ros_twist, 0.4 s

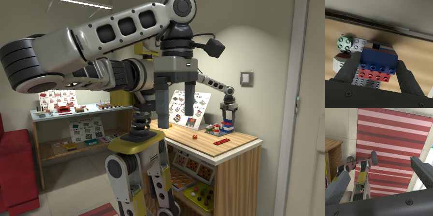R 348 -333 349, 0 0 -100, 0 -100 0, 110. L 240 684 103, 3 8 -100, 92 -39 0, 62. Base. Camera 530 -694 442, -51 84 -18, 86 52 -2

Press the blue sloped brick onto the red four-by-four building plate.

right_twist: {linear: {x: 0.000, y: 0.000, z: 0.000}, angular: {x: 0.00, y: 0.00, z: 0.00}}
right_gripper: {position: 0.110}
left_twist: {linear: {x: -0.001, y: 0.001, z: 0.020}, angular: {x: 0.00, y: 0.00, z: 0.00}}
left_gripper: {position: 0.072}
cmd_vel: {linear: {x: 0.000, y: 0.000}, angular: {z: 0.000}}
